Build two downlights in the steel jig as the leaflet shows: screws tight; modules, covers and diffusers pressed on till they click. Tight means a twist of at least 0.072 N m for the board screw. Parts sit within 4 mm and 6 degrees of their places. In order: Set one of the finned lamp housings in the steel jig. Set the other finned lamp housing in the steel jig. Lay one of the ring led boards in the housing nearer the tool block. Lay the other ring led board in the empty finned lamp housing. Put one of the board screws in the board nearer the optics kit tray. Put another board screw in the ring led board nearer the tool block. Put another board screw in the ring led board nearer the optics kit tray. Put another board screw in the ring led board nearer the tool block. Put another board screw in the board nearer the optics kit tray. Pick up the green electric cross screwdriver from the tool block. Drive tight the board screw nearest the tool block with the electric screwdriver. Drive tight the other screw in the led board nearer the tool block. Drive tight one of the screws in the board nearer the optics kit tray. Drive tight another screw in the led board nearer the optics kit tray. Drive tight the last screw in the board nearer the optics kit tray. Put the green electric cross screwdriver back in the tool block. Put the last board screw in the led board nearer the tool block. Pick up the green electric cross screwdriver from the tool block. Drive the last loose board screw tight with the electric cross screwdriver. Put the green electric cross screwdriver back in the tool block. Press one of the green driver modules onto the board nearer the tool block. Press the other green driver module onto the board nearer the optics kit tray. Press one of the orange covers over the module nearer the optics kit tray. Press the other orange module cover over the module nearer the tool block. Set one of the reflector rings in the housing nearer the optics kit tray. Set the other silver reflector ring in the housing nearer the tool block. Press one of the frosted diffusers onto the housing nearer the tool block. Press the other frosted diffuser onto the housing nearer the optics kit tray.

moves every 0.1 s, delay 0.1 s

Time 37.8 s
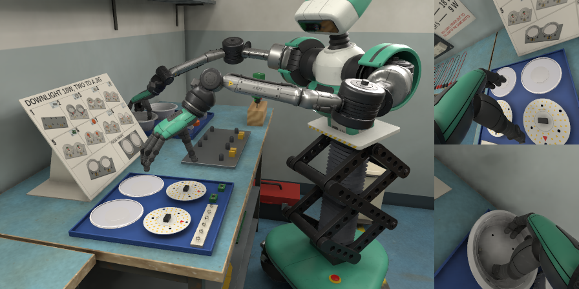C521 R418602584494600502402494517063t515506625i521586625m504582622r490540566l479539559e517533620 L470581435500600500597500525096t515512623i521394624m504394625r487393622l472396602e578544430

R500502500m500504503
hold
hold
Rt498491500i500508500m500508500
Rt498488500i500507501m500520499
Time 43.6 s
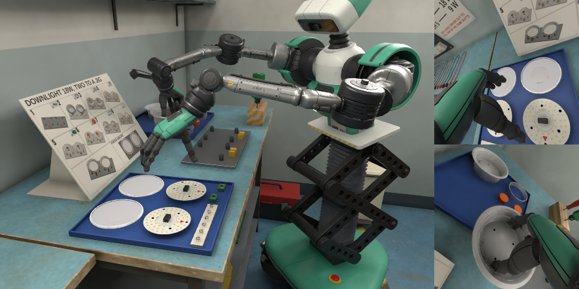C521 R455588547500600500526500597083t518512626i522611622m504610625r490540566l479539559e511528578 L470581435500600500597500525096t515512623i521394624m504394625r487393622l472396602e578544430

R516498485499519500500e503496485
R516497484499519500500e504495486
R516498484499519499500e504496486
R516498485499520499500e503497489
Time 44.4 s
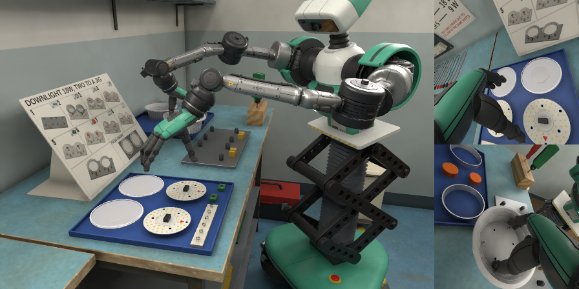C521 R468587535500600498572501569083t518512626i522611622m504610625r490540566l479539559e513526568 L470581435500600500597500525096t515512623i521394624m504394625r487393622l472396602e578544430

R516498485499520499500
R516498485499520500500
R516498485499519500500
R516498485499519499500
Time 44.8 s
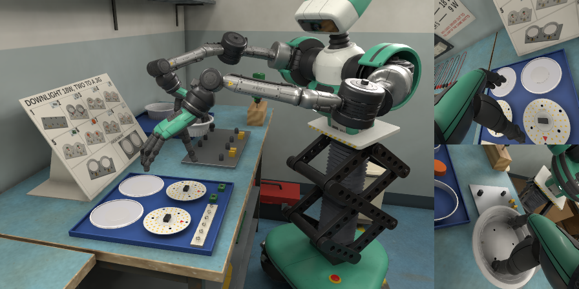C521 R475587528499600498591502542083t518512626i522611622m504610625r490540566l479539559e513526571 L470581435500600500597500525096t515512623i521394624m504394625r487393622l472396602e578544430

R516498485498520499500
R515498485498520499500
R515498485499520499500
R516498485499519499500
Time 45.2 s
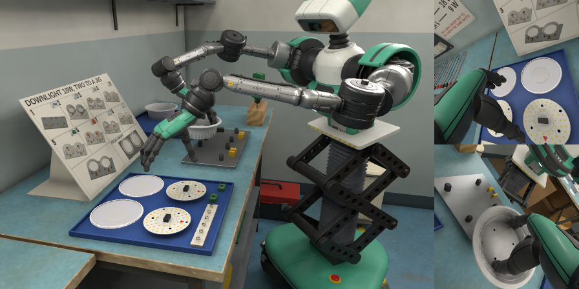C521 R482587521499600497599502515083t518512626i522611622m504610625r490540566l479539559e512524576 L470581435500600500597500525096t515512623i521394624m504394625r487393622l472396602e578544430

R516499485499519500500
R514501487499518500500
R511508490498514500500
R507514493498509500500
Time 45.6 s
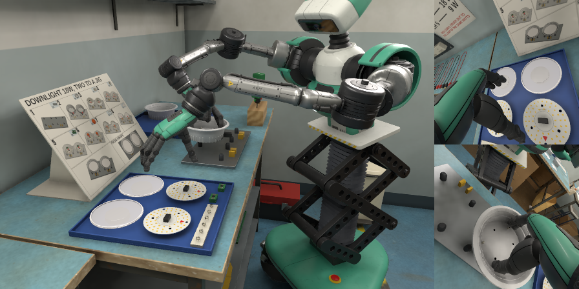C521 R488587516498600497600502490083t518512626i522611622m504610625r490540566l479539559e512522581 L470581435500600500597500525096t515512623i521394624m504394625r487393622l472396602e578544430

R504511497499505499500
hold
R501499500500500500500
R501499500
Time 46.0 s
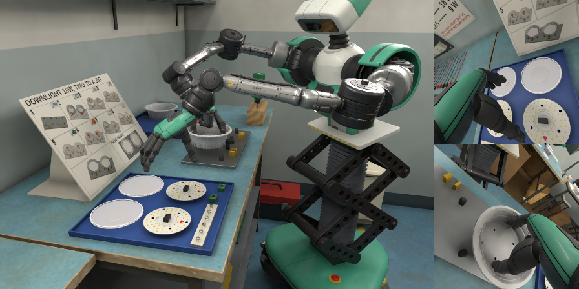C521 R490591513498600496598501478083t518512626i522611622m504610625r490540566l479539559e511524583 L470581435500600500597500525096t515512623i521394624m504394625r487393622l472396602e578544430

R501500501
R502507503499500499500e500501503
R504514504498501498500e499504506
R504517503e498507504
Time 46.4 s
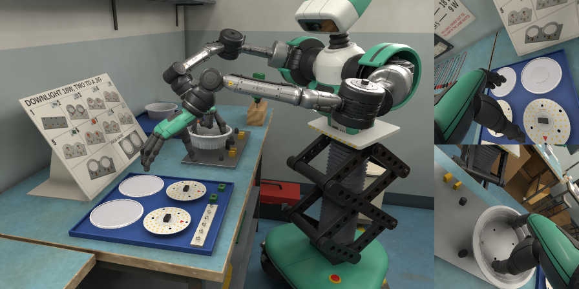C521 R490592513498600496598501478083t518512626i522611622m504610625r490540566l479539559e511524583 L470581435500600500597500525096t515512623i521394624m504394625r487393622l472396602e578544430

R502516502499501499500e498507501
R500512501
R500508501
R501504500
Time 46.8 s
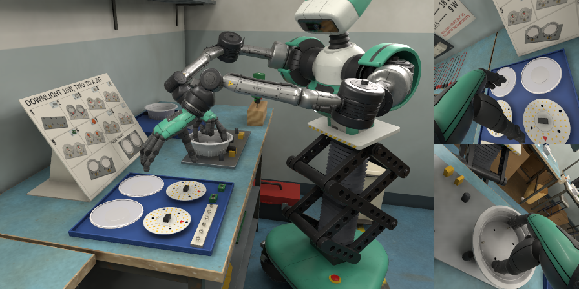C521 R492599514500600494597499477083t518512626i522611622m504610625r490540566l479539559e511526584 L470581435500600500597500525096t515512623i521394624m504394625r487393622l472396602e578544430

hold
R500499500
hold
Rt497490498i493493502m500473498
Rt497492498i493487503m501438470
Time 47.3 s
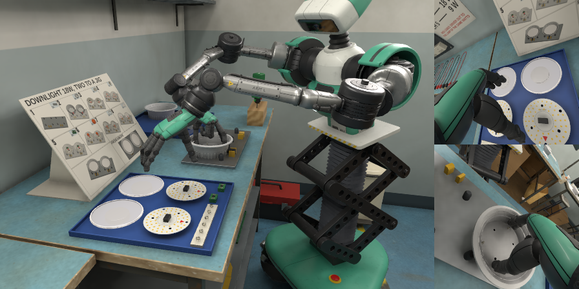C521 R492601514500600494597499477083t518512626i522611622m504610625r490540566l479539559e511527584 L470581435500600500597500525096t515512623i521394624m504394625r487393622l472396602e578544430

Ri493485502m502436450
R500499501500500501500t499499499i498485501
Rt500507500i500491502
R500498501t501525497i501473500r500500498l500500498
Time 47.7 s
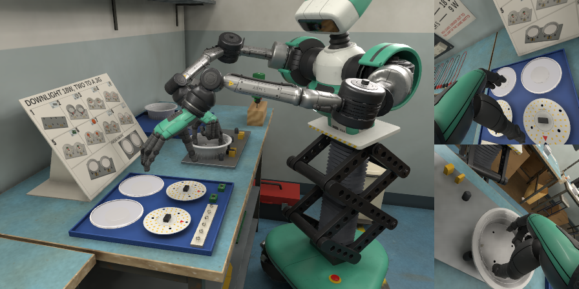C521 R492600514500600494597499477049t515508625i515596625m505547588r490540566l479539559e511527584 L470581435500600500597500525096t515512623i521394624m504394625r487393622l472396602e578544430

R500497500t500498500i500496500r500500501l501500500
Rr500500501
Rr500500501l500500501
hold
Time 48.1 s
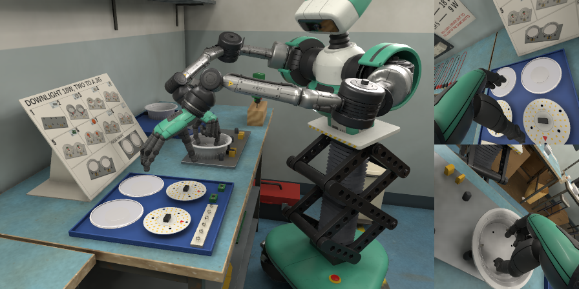C521 R492600514499600494597499477028t515518624i515579626m506544575r490540566l479539559e511526584 L470581435500600500597500525096t515512623i521394624m504394625r487393622l472396602e578544430

hold
R502498500t500498500
R504496500t500497500
R504492499t500498500
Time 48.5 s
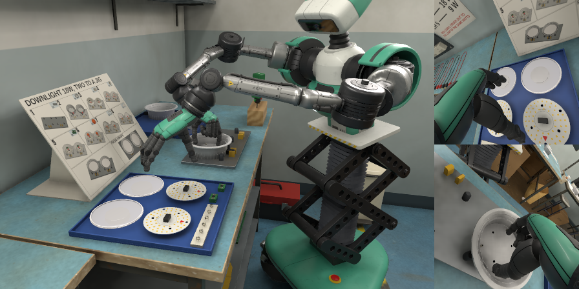C521 R492600514499600494597499477042t515508624i515587626m506544575r490540566l478539559e511526585 L470581435500600500597500525096t515512623i521394624m504394625r487393622l472396602e578544430

R504490499t500499500
R503492499t500501500
R501496500t500501500
hold
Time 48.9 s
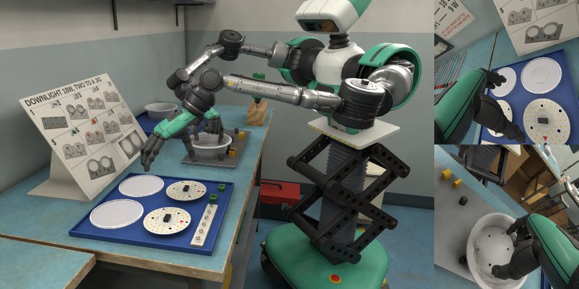C521 R493597514499600494597499477045t515505624i515587626m506544575r490540566l478539559e511524586 L470581435500600500597500525096t515512623i521394624m504394625r487393622l472396602e578544430

hold
R499487502500498500500
R498476506500495500500
R495477513500490500500
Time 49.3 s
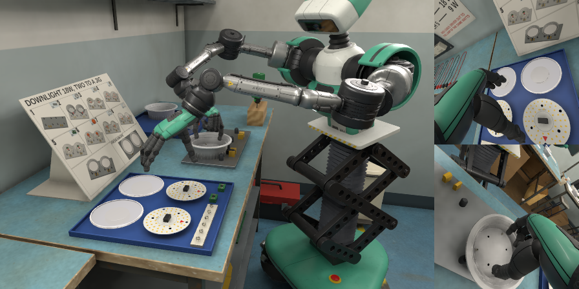C521 R493593515499600494598499479044t515506624i515587626m506544575r490540566l478539559e511524586 L470581435500600500597500525096t515512623i521394624m504394625r487393622l472396602e578544430

R491488521501484501500
R488495524502481501500
R488498525502480501500
R488500525501480500500
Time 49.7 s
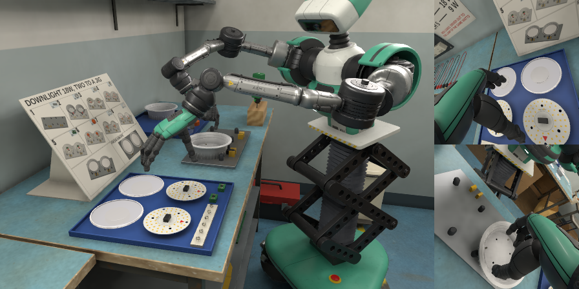C521 R489588522499600494600500498044t515506624i515587626m506544575r490540566l478539559e512522586 L470581435500600500597500525096t515512623i521394624m504394625r487393622l472396602e578544430

R488499525501480500500
R488499525502480501500
R488499525502480501500
R488499525501480501500
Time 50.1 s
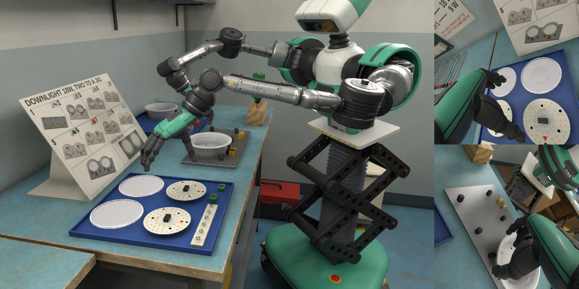C521 R484588533501600495595501530044t515506624i515587626m506544575r490540566l478539559e512523586 L470581435500600500597500525096t515512623i521394624m504394625r487393622l472396602e578544430

R488499525501480501500e501495503
R488499525502480501500e503493504
R488499525502480501500
R488498525501480501500
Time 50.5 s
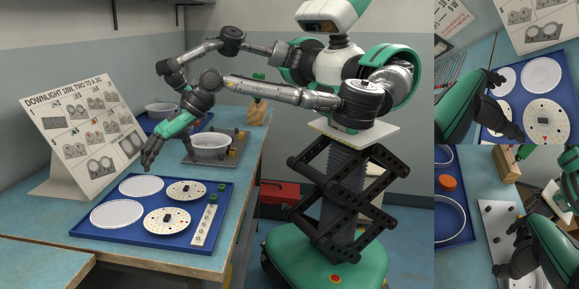C521 R479588543501600496585501553044t515506624i515587626m506544575r490540566l478539559e512521588 L470581435500600500597500525096t515512623i521394624m504394625r487393622l472396602e578545430

R488499526501480501500
R488499525501480502500
R488499525502481501500
R488498525502481501500
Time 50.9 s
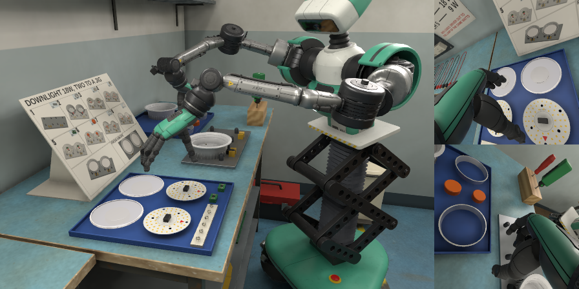C521 R473587554501600497563502578044t515506624i515587626m506544575r490540566l478539559e513519592 L470581435500600500597500525096t515512623i521394624m504394625r487393622l472396602e578544430

R488498525501480501500
R488498525501480501500
R488499525501480501500
R488499525501480501500
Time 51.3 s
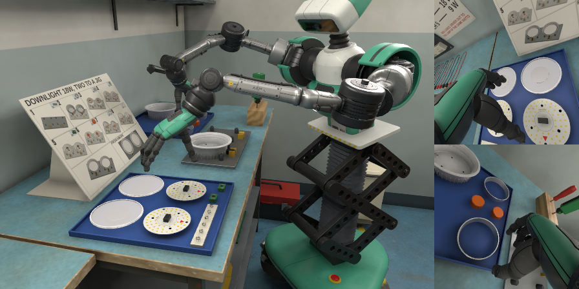C521 R468586565501600499538501592044t515506624i515587626m506544575r490540566l478539559e514517599 L470581435500600500597500525096t515512623i521394624m504394625r487393622l472396602e578544430

R488498525501480501500
R488498525501481501500e507493518
R488499525501481501500
R488498525501480501500
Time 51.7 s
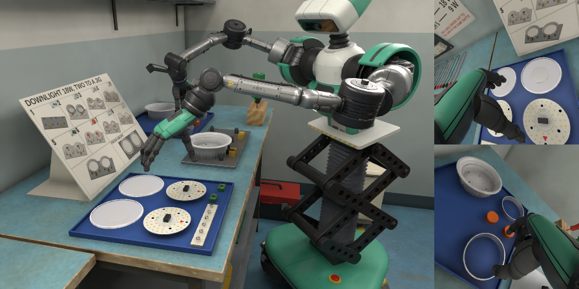C521 R462586575501600500510500599044t515506624i515587626m506544575r490540566l478539559e516515607 L470581435500600500597500525096t515512623i521394624m504394625r487393622l472396602e578544430

R488498525501480501500e509504527
R488499525500480501500e509509529
R488499526500481500500e509513529
R488499526500481500500e511515530
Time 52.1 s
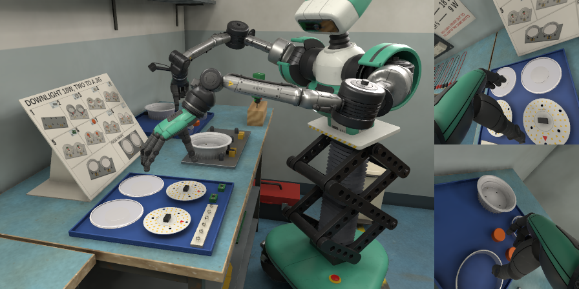C521 R457586586500600500481500598044t515506624i515587626m506544575r490540566l478539559e520516618 L470581435500600500597500525096t515512623i521394624m504394625r487393622l472396602e578544430

R488499526501481501500e512519530
R488499526501480501500e514518529
R488499526500480501500e515517527
R488498526500480501500e516514525
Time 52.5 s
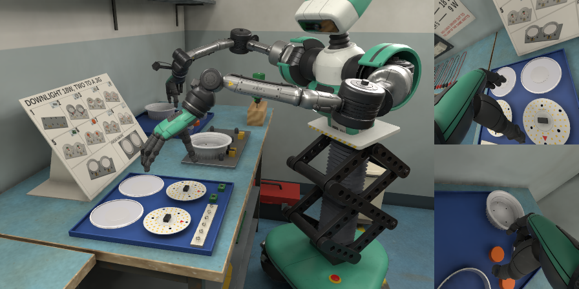C521 R452586595501600500457500590044t515506624i515587626m506544575r490540566l478539559e525524630 L470581435500600500597500525096t515512623i521394624m504394625r487393622l472396602e578544430

R488499526500480501500
R488498525500481501500
R488499526500481500500e516514519
R488498526501480501500
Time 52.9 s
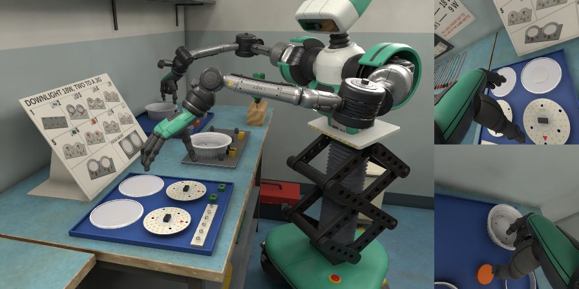C521 R446585607500600500431500572044t515506624i515587626m506544575r490540566l478539559e532529639 L470581435500600500597500525096t515512623i521394624m504394625r487393622l472396602e578544430

R488499526501480501500
R488498525500480501500
R488499526500481500500
R489499525500481500500
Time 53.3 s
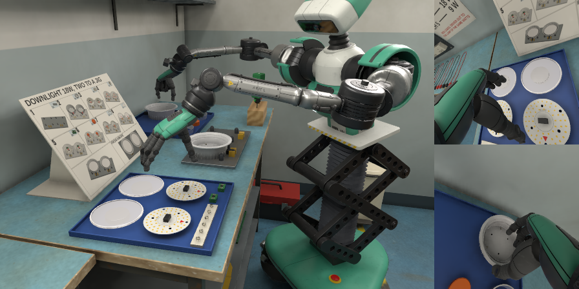C521 R441584618500600500413500549044t515506624i515587626m506544575r490540566l478539559e538534646 L470581435500600500597500525096t515512623i521394624m504394625r487393622l472396602e578545430

R489499523500482501500
R491499519500485501500
R493499515500489501500
R497499508500494501500
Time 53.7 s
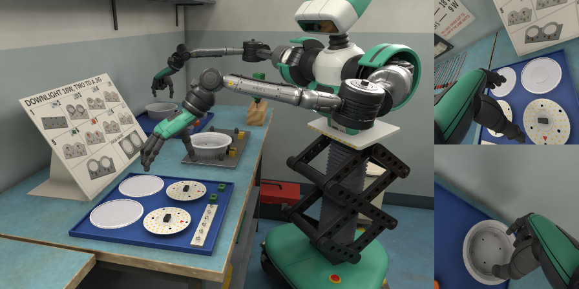C521 R436584626500600500404500527044t515506624i515587626m506544575r490540566l478539559e541536648 L470581435500600500597500525096t515512623i521394624m504394625r487393622l472396602e578545430

hold
hold
R500499500500500500500
hold
hold
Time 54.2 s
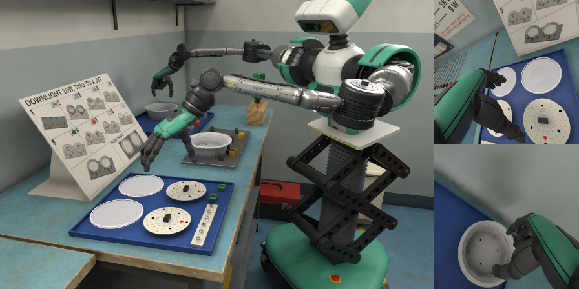C521 R436584628500600500403500524044t515506624i515587626m506544575r490540566l478539559e541536648 L470581435500600500597500525096t515512623i521394624m504394625r487393622l472396602e578545430

Ri506500500m500494502
Rm500499506
Rm500504511
Rm499505512
Rm499506511
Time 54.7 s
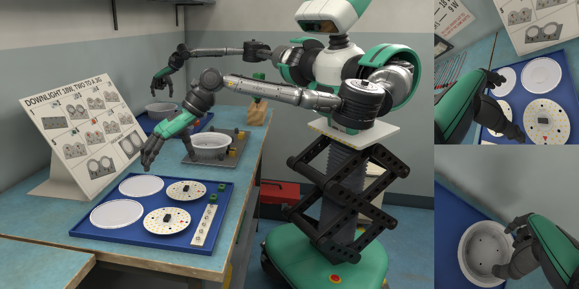C521 R436584628500600500403500524043t515506624i520587626m506541579r490540566l478539559e541536648 L470581435500600500597500525096t515512623i521394624m504394625r487393622l472396602e578545430

Rm499508511
Rm500509511
Rm500510510
Rm500511510
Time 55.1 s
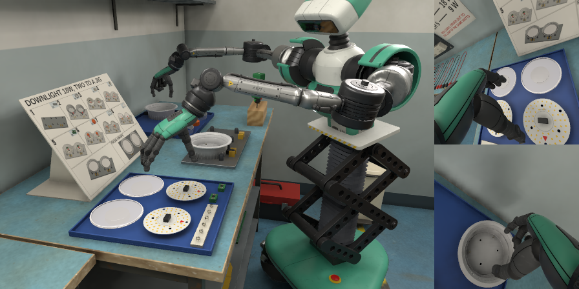C521 R436584628500600500403500524047t515506624i521587626m505550594r490540566l478539559e541536648 L470581435500600500597500525096t515512623i521394624m504394625r487393622l472396602e578545430

Rm500512509
Rm499513508
Rm499510507
R500502500m500508506
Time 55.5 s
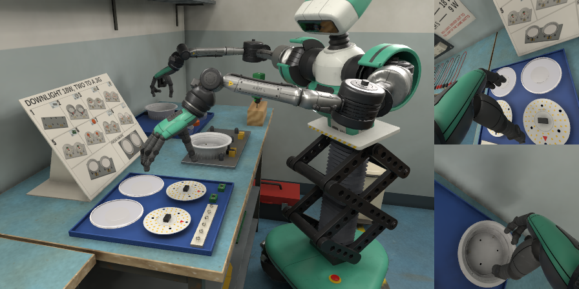C521 R436584628500600500403500524055t515506624i521587626m505565608r490540566l478539559e541536648 L470581435500600500597500525096t515512623i521394624m504394625r487393622l472396602e578545430

R498511499m500505505
R497521499m500504505
R496527499m500504505
R496529499m500504504
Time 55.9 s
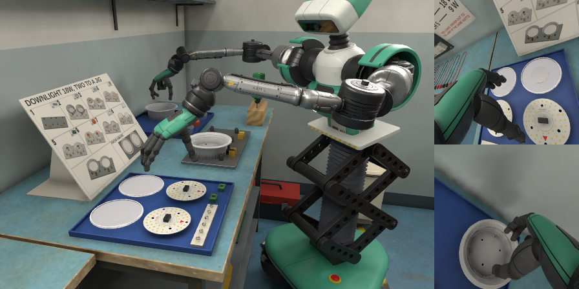C521 R435589627500600500403500524059t515507625i521587626m504574615r490540566l478539559e541537648 L470581435500600500597500525096t515512623i521394624m504394625r487393622l472396602e578545430

R498527500m500505504
R500523500m500505504
R500518500m500505504
R500513500m500505504
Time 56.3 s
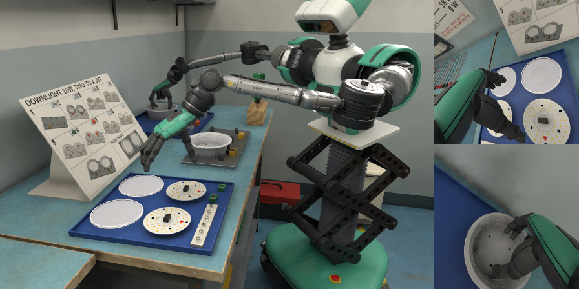C521 R434600627500600500403500524062t515507625i521587626m504580620r490540566l478539559e539538647 L470581435500600500597500525096t515512623i521394624m504394625r487393622l472396602e578545430

R500507500m500505503
R500502500m500504502
hold
hold
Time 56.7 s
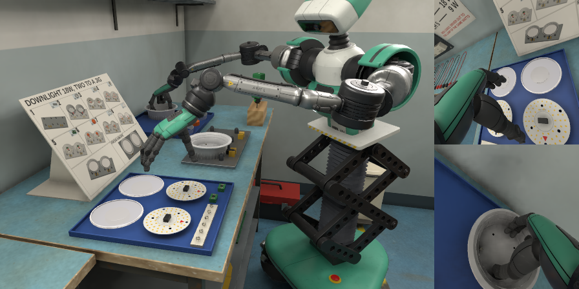C521 R434604627500600500403500523065t515506624i521587626m504585624r490540566l478539559e538538646 L470581435500600500597500525096t515512623i521394624m504394625r487393622l472396602e578545430

hold
Rt499492500i500509500m500508500
Rt498487500i500504501m500516500
Ri500503501m500518499
Rt498486498i500503501m500520498
Rt498478494i500505500m499521497
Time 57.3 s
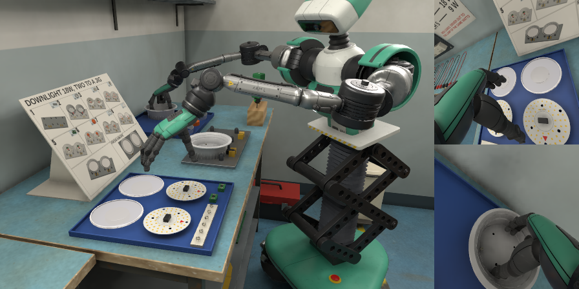C521 R434604627500600500403500524076t513502626i521592626m504594626r490540566l478539559e538538646 L470581435500600500597500525096t515512623i521394624m504394625r487393622l472396602e578545430

Rt498470489i500507499m499520496
Rt499466486i500508498m498521496
Rt501465486
Ri500505499m497521496
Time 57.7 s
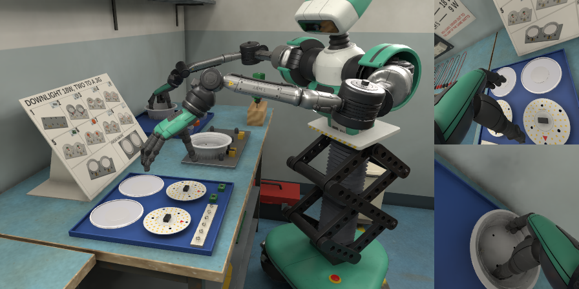C521 R434603627499600500403499524082t509501626i521599626m504597626r490540566l478539559e538538646 L470581435500600500597500525096t515512623i521394624m504394625r487393622l472396602e578545430

hold
hold
hold
R502495500
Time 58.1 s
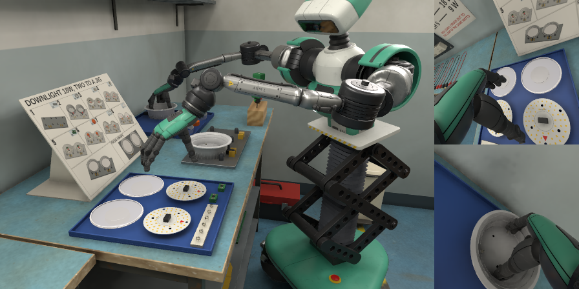C521 R434603627498600500403498523082t509500626i520598626m504597626r490540566l478539559e539538646 L470581435500600500597500525096t515512623i521394624m504394625r487393622l472396602e578545430

R502485500
R502470498500503500500
R504461495500506501500t504492498i501517494m502512499
R508468490499511501500t506497498i502519493m503517498
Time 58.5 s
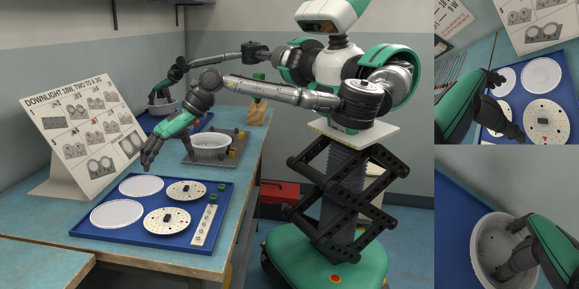C521 R434595627498600500403498526084t509497625i520596627m503597626r490540566l478539559e540538647 L470581435500600500597500525096t515512623i521394624m504394625r487393622l472396602e578545430

R513484486499516500500t507501499m504520496
R515497484500519499500t503499499i501510496m502506499
R515500483500520499500t499495499i499499500m499494501
R513500486500517499500t498495500i499495502m498490502e494493496
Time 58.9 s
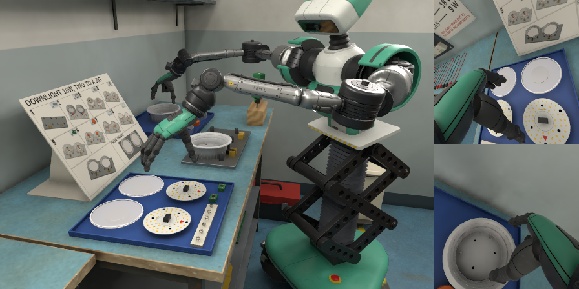C521 R439589622498600500410498544096t516497624i522612622m507615623r490540566l478539559e540537648 L470581435500600500597500525096t515512623i521394624m504394625r487393622l472396602e578545430

Ri499493503m498491502
Rt499501501
hold
R500501500
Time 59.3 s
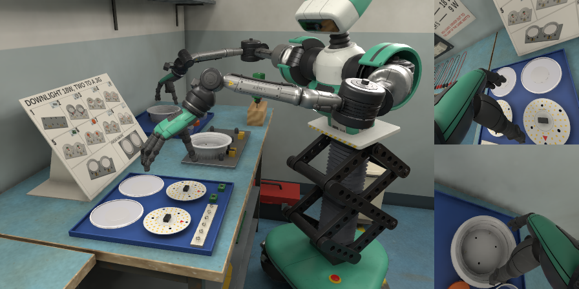C521 R442589619498600500418498557096t514492624i521607624m504604625r490540566l478539559e539535646 L470581435500600500597500525096t515512623i521394624m504394625r487393622l472396602e578544430

hold
Rt501508500i500499500m500493500
Rt503518501
Rt503520500i500498500
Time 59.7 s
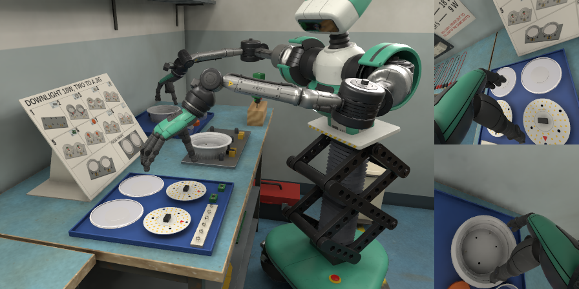C521 R442589619498600501418498557095t514494625i521606624m504603626r490540566l478539559e539535646 L470581435500600500597500525096t515512623i521394624m504394625r487393622l472396602e578544430

Rt503518499i500495501 L500500500
R500499500i500493501
Ri500494501
hold
